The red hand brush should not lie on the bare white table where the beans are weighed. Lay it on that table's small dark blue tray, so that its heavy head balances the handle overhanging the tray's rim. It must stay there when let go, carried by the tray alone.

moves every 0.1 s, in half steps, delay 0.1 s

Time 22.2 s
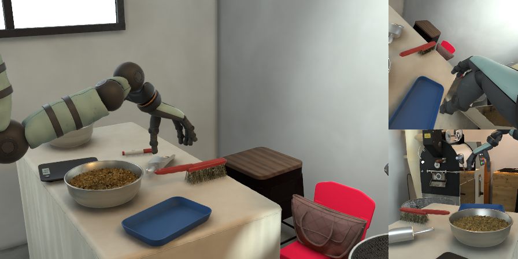C517 R484604560509600498573495569076t515501624i525592626m505592625r485592622l462594607e398580496

R510496566496466485500t500519500i499491500m500495500r500496500l501494502
R511494567496466485500t500503500i500499500m500498500r500499500
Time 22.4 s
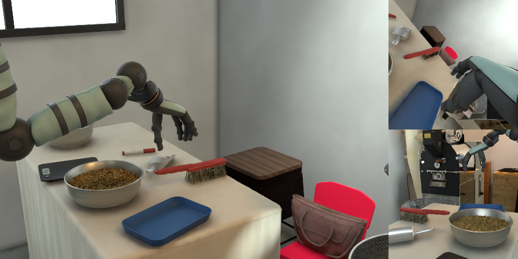C517 R485604567514599498563493577069t515506625i524590626m505591625r485590622l463590608e402579498

R511494564496466485500t500503500i500498500r500498500
R510496566496464485500t500493500m500499500
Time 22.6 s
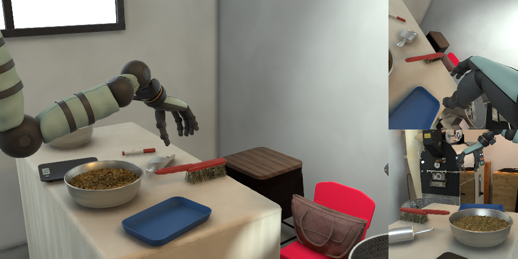C517 R486603574520598498552491585064t515510625i524588626m505589625r485589622l463588609e405578501

R511496564496466485500m500499500
R511496564496466485500
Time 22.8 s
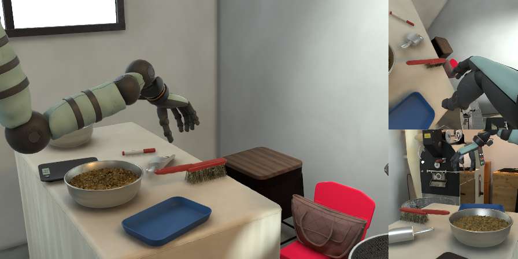C517 R488603581526597499539490591066t515507625i524588626m505588625r486588622l463588609e409577504

R510496566497466487500
R511494564497466487500
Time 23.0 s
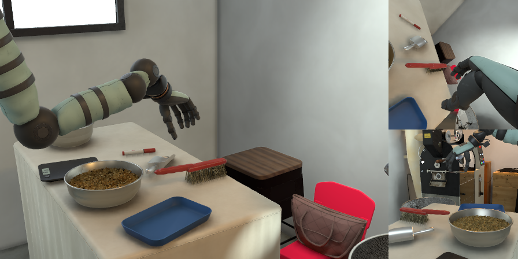C517 R489602589531595502526490596067t515506625i524588626m505588625r486588622l463588609e414575508

R510496563496466485500
R510496563496466485500
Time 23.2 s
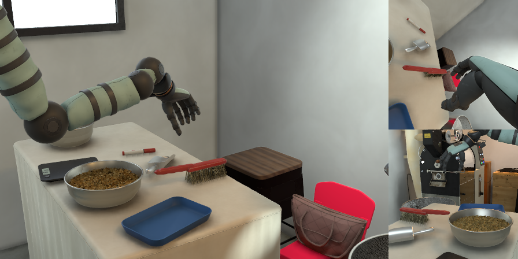C517 R491602596536593505513490599067t515506625i524588626m505588625r486588622l463588609e418573511

R511496564497466487500
R513494563497466487500
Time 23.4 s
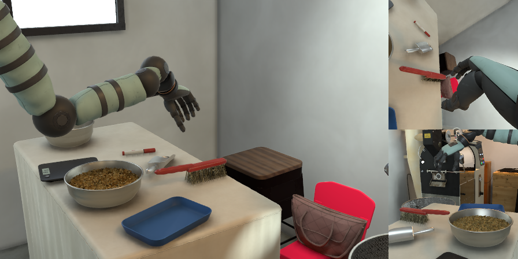C517 R492601603540591508500491600067t515506625i524588626m505588625r486588622l463588609e422570515

R511496564496466485500
R511496564496466485500
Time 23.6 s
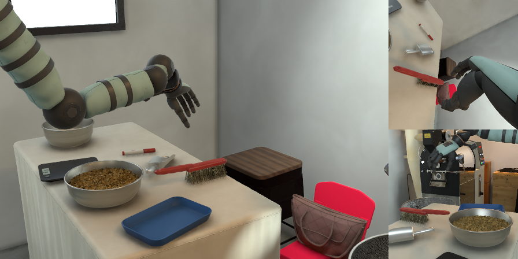C517 R494601610544589512486493599067t515506625i524588626m505588625r486588622l463588609e427566520

R512496561496466485500
R513496560496466485500
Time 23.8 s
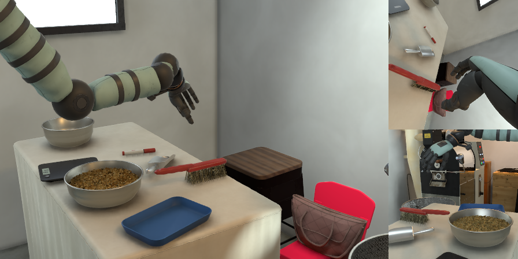C517 R496600617547587517473496596067t515506625i524588626m505588625r486588622l463588609e431562524

R511496560497468487500
R511494557499470488500
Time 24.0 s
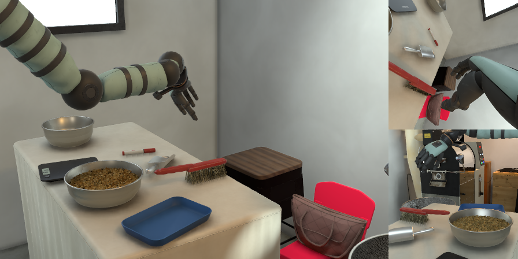C517 R497600624549584521461499592067t515506625i524588626m505588625r486588622l463588609e435556529

R508496544497476490500
R507498532498482491500
